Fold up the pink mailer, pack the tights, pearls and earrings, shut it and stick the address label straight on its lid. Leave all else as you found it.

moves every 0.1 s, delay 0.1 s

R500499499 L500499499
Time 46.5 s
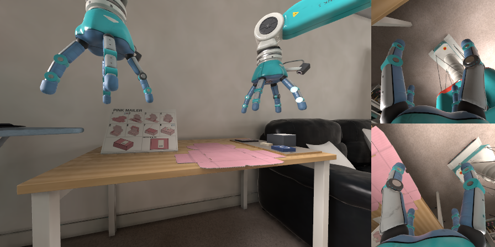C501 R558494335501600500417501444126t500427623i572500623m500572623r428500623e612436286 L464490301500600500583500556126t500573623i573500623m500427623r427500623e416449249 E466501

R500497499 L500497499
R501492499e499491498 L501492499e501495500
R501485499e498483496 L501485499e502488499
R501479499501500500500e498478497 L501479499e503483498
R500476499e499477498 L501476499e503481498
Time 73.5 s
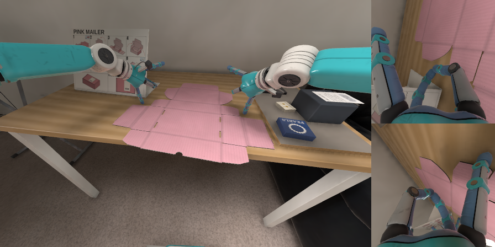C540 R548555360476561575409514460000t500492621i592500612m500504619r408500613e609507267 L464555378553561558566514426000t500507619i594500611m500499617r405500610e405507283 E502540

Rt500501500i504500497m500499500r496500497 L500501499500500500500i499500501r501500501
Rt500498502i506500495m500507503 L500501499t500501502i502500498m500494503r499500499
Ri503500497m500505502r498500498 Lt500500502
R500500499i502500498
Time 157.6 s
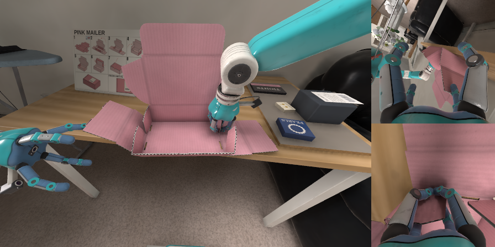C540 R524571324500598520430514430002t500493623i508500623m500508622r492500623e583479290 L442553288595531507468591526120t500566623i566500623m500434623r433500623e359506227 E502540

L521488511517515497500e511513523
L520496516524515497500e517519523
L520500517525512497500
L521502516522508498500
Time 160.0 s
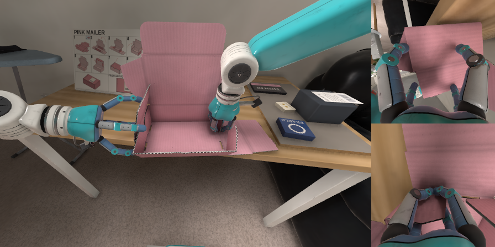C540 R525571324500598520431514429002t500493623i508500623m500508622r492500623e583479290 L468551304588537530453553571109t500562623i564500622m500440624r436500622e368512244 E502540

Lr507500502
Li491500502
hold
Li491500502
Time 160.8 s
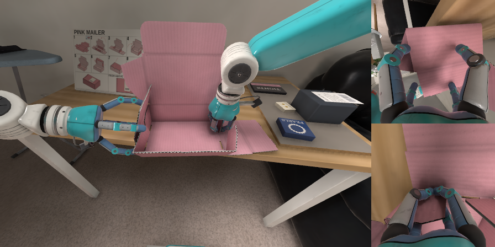C540 R525571324500598520431514430002t500493623i508500623m500508622r492500623e583479290 L468551304588538530453553570109t500562623i562500623m500440624r440500624e367511244 E502540

Lr501500500
hold
L501500499500502499500
L499500490496507499500r500500499
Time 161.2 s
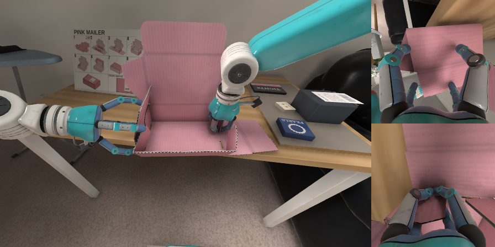C540 R525571324500598520431514430002t500493623i508500623m500508622r492500623e583479290 L468551304588537528454554571109t500562623i560500624m500439624r440500624e368512244 E502540

L498500480494510499500i492500501
L499500474497506499500i500500499r499500500e494498489
L502501476501499500500i506500499
L504501485503494501500i507500499
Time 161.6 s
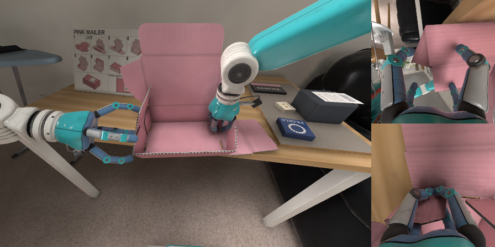C540 R525570324500598520431514429002t500493623i508500623m500508622r492500623e583479290 L467552294590538521460557572109t500562623i556500624m500439624r438500623e365511240 E502540

L504503494503491502500e495490503
L505501497504491502500e496489508
L506499496504493500500r502500501e500501498
L505499497503494500500r503500501e504516484
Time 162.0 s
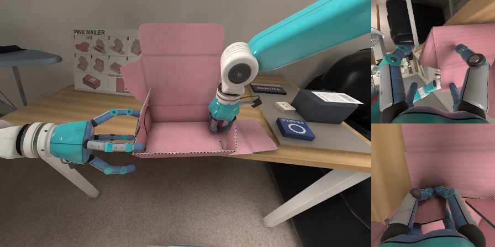C540 R525571324500598520431514429002t500493623i508500623m500508622r492500623e583479290 L469552292586537534450552569109t500562623i560500623m500439624r437500623e364509240 E502540

L504500499503493501500e508525475
L504500500503492501500
L502500505503494501500r503500500
L500500514502497501500
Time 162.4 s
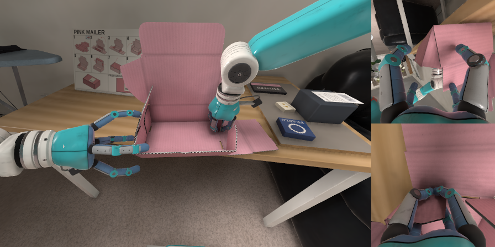C540 R525570324500598520431514429002t500493623i508500623m500508622r492500623e583479290 L470552293582536544443549566109t500562623i561500623m500439624r439500623e368519230 E502540

L499499522
L499499525
L499499520
L500499510
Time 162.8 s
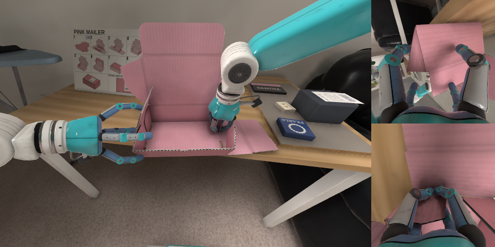C540 R524570324500598520431514429002t500493623i508500622m500508622r492500623e583479290 L470552301582536545443549566109t500562623i562500623m500439624r440500623e369517238 E502540

hold
Lr499500500
hold
L501499503
L502498508500501500500
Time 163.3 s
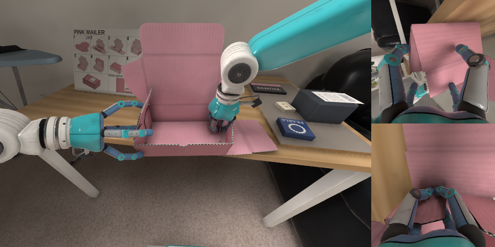C540 R524570324500598520430514430002t500493623i508500622m500508622r492500623e583479290 L470552302582537545442549566109t500562623i562500623m500439624r439500623e369516239 E502540

L502498510i498500500
hold
Li496500501r500500501
hold
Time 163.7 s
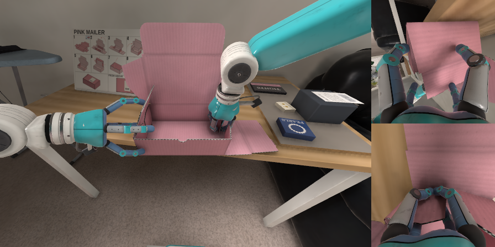C540 R524570324500598520430514430002t500493623i508500622m500508622r492500623e583479290 L470552305582536544443549566109t500562623i563500623m500439624r438500624e369515242 E502540

Li496500501
Li496500501
hold
L503500501500501503500t500497500i494500501m500503500r503500500
L505501500501500507500t500492501i488500502m500509501r509500501
L506501500502499509500m500509501r509500501
L505502500503499511500t500495501i489500501m500508501r509500501
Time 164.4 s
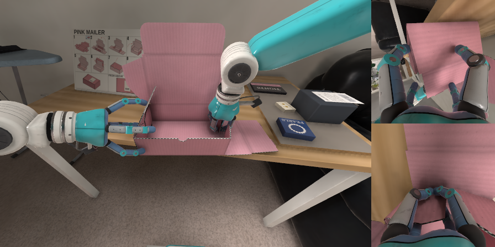C540 R524570324500598520430514430002t500493623i508500622m500508622r492500623e583479290 L471553304580541544440544567099t500557624i559500623m500444624r441500624e371519240 E502540

L506502500503499513500t500497500i491500501m500505500e515519493
L506504499502497517500t500497500i491500500m500504500r507500500
L506505498503496519500t500497499i491500500m500504499r507500500
L506506498504495520500t500496500i491500500m500504500r508500500
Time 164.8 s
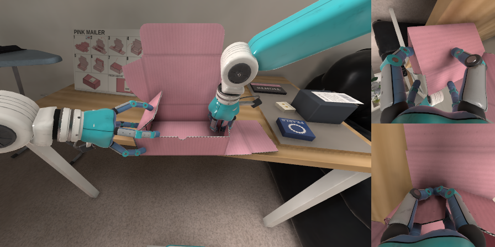C540 R524571324500598520430514430002t500493623i508500622m500508622r492500623e583479290 L473554304568555548430528566088t500552624i553500624m500451624r445500624e378527238 E502540

L505507498502496520500t500494500i492500500m500505500r509500500
L504507499499499518500i495500500m500503500
L502505501495502515500i498500500
L501504501493504512500
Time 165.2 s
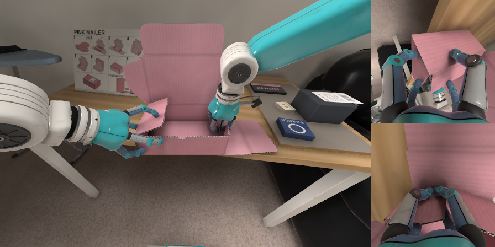C540 R524571324500598520430514430002t500493623i508500622m500508622r492500623e583479290 L474557303550570551423508564082t500551624i547500623m500455624r449500624e385530244 E502540

L500503501491504509500t500491499i494500499m500505498r509500499
L500502501490504507500
L500502501489504509500t500491499i494501499m500505499r508501499
L500503502487504512500i496501500m500503500r506501500
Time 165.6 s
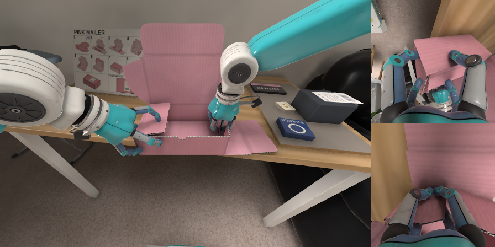C540 R524570324500598520430514430002t500493623i508500622m500508622r492500623e583479290 L473558303542582539426506567076t500547623i544500623m500459623r453500623e387526254 E502540

L500505501488504513500i498501500r506501500
L500506500493504514500i499501500r505501500
L500506499497503511500
Lt500491499i493501499m500507499r509501499
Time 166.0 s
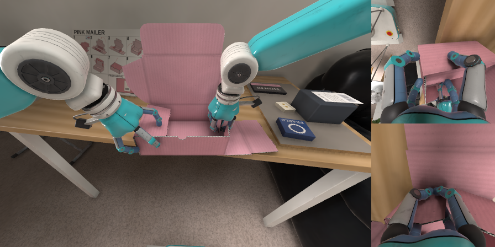C540 R524570324500598520430514430002t500493623i508500622m500508622r492500623e583479290 L473560304527592527428501569071t500544623i542500623m500460623r456500623e393522263 E502540

L501502499499501502500i493501499r509501499
L501501500m499507499r509501499
Lt500493500i495501500m499505500r507501500
Li495501500r506501500
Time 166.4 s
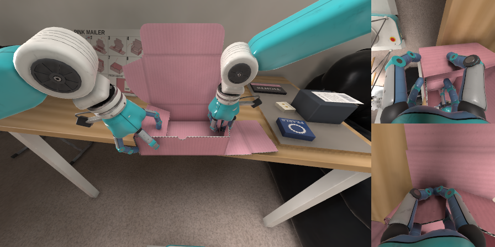C540 R524570324500598520430514430002t500493623i508500622m500508622r492500623e583479290 L472560303524593526428499570067t500543622i539500622m500463622r459500623e393522264 E502540

Lt500492499i494501499m499506499r507501499
L501502500499500502500t500490499i492501499m499508498r508501499
L501504498497500506500t500489499i491501499m499509498r510501499
L500505498496500509500t500488498i490501498m499510498r510501498
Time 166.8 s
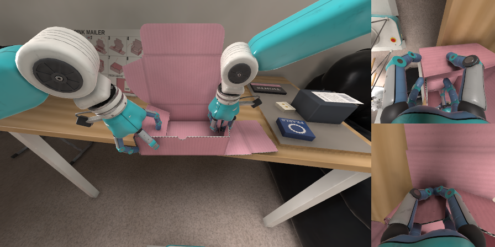C540 R525571324500598520430514430002t500493623i508500622m500508622r492500623e583479290 L472561303521595525428497570063t500541623i537500622m500465622r461500623e395522265 E502540

L500506498495501509500t500488498i491501498m499510498r511501498
L500505498495501507500i492501498m499509498r512501497
L500504498495501506500t500489498i492501499m499509498r512501498
L499504498496500505500t500483496i487502497m499514496r516502496
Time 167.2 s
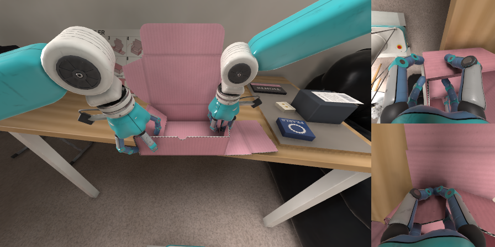C540 R524570324500598520430514430002t500493623i508500622m500508622r492500623e583479290 L471562302511598519429494570053t500537622i530500621m500471621r467500621e399521269 E502540

L498503497497500504500t500482495i487502496m499514496r516502496
L498503498497500503500t500482495i486502496m499515496r515502496
L499502498498500502500t500483495i487502496m499515495r514502496
L499502498498500502500t500484495i488502496m499515495r513502496
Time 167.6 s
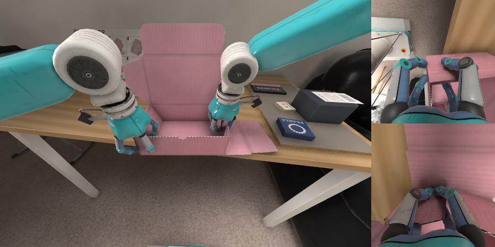C540 R525570324500598520430514430002t500493623i508500622m500508622r492500623e583479290 L470564301506599516429493570036t500528621i521500620m500479620r478500620e399521269 E502540

L499501499498500502500t500484494i489502496m499514494r511502496
L499500499498500502500t500483493i487502495m499515493r513502495
L498500499t500483493i487502495m499516493r514502495
L498501498498500501500i483500491m500517491r519500491e500503497
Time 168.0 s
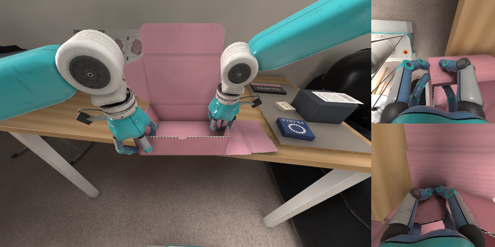C540 R524570324500598520430514430002t500493623i508500622m500508622r492500623e583479290 L469564300504599514429493570027t500523621i517500619m500483619r478500620e400521270 E502540

L497501498t500484493i483500490m500517491r521500490
L497501498498500501500t500484492i483500489m500516490r523500488
L496501498498500501500t500483492m500514492r524500487
L496500498498499501500t500483491i488500492m500513492r525500486
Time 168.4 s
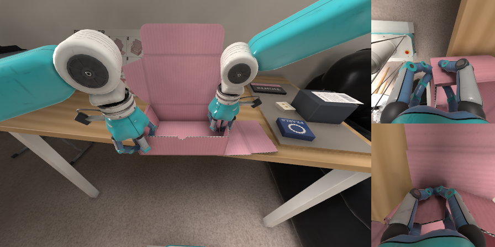C540 R524571324500598520430514430002t500493623i508500622m500508622r492500623e583479290 L469564299504599512429494570019t500522621i509500616m500489617r477500621e399521269 E502540

L496501499498499501500t500483491i488500492m500514491r526500485
L497501499t500482491i487500492m500514491r528500484
Lt500482490i487500491m500514490r529500483
Lt500481489i486500490m500515489r530500481
hold
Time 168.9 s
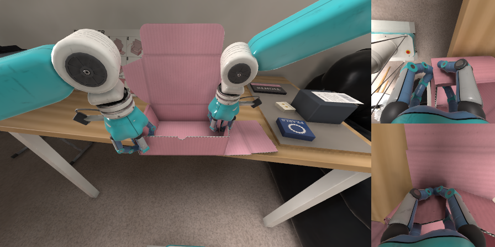C540 R524571324500598520430514430002t500493623i508500622m500508622r492500623e583479290 L468564299504599511429495570016t500520620i508500615m500491616r477500621e399521269 E502540

Lt500480488i485500489m500516488r532500480
Lt500484491i489500492m500512492r528500484
Lt500487494i494500496m500508495r523500488
Lt500490495i497500498m500504498r519500491
Lt500492496i499500499m500502499r516500492
Lt500493497i501500501m500500499r515500494
Lt500494497i502500501m500499500r513500494
Li502500501m500498501r512500495
Rt500506497i492500496m500493496r508500496 Lt500495498r511500496
Rt500501499i499500499m500499499r502500499 Lm500498501r510500496
Rt500499500i501500500m500501500r499500500 Li502500501
Rt500498500i503500500m500503500r498500500
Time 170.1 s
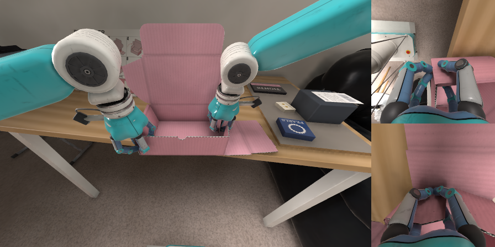C540 R524571324500598520430514430003t500492623i508500622m500508621r491500623e583479290 L468564299504599511429495570020t500521621i511500617m500488617r477500621e399521269 E502540

Rt500497500i504500501m500504501r496500500
Rt500493500i508500501m500508501r494500500 Lt500495498m500499501
Rt500491500i510500502m500510502r492500500
Rt500491501i511500503m500512503r492500501
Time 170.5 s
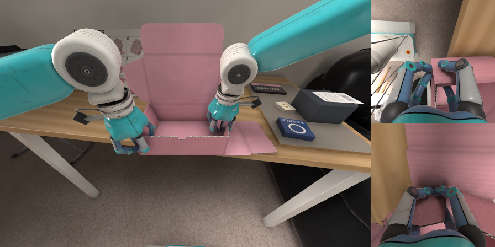C540 R524571324500598520430514430009t500487622i509500620m500510619r487500622e582480290 L468564299504599511429495570021t500521621i512500618m500488618r477500621e399521269 E502540

Rt500492501i512500504m500513504r492500501
Rt500496501i512500505m500513505r496500502
Rt500504499i502500502m500502502r504500499
Rt500514494i491500496m500491496r517500492
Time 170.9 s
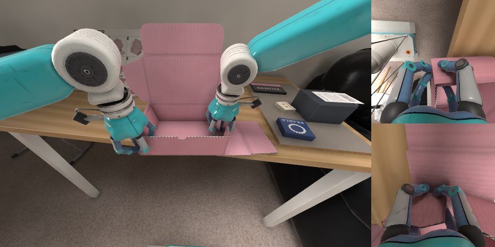C540 R524571324499598520430514430016t500482623i510500619m500512619r482500622e582480290 L468564299504599511429495570021t500521621i512500618m500487618r477500621e399521269 E502540

Rt500521488i479500486m500479487r528500482
Rt500518488i478500484m500478485r527500481
R500495499t500509495i483500490m500484491r517500489
R500476497t500505498i488500494m500490495r512500494
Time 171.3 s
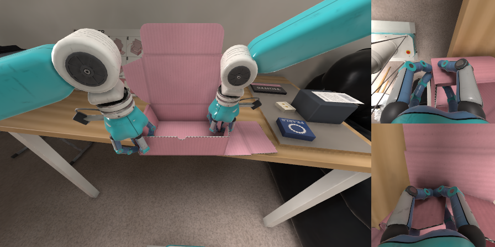C540 R525571323500598519431514429002t500492618i507500618m500508618r492500618e583480289 L468564299504599510429495570021t500522621i512500618m500487618r478500621e399521269 E502540

R500457498t500503499i491500496m500493497r508500496
R499449497t500497502i499500500m500500501r501500500e510465501 L499499499500500500500t500498499i505500502m500496502r504500499
R491452496500500505500t500501499i492500495m500493496r507500496e508471500 Lt500501500i509500503m500491503r500500501
R473463494498499515500t500509494i482500487m500482487r518500487e510487498 Lt500499500i507500503m500493503r501500500
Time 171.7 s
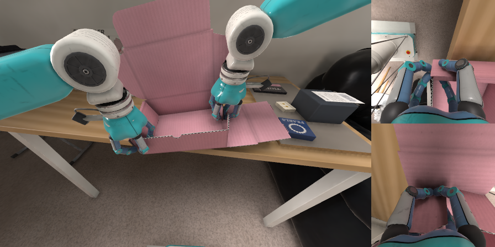C540 R523552322497598520430512429005t500491620i508500620m500509620r490500620e587467290 L468564299504599510429495570028t500525622i516500619m500484620r477500621e399521268 E502540

R457476494497497524500t500517487i472500475m500472475r528500476e510504497 Lt500498499i505500502m500495502r501500500
R447486496497495529500i474500477r525500478e505517498 Li501500500m500498500
R439489496497494532500t500519487i475500478m500473476 Lt500493497i498500499m500501499r502500500
R429490492495492536500m500473477 Lt500490497i495500498m500504498r505500499
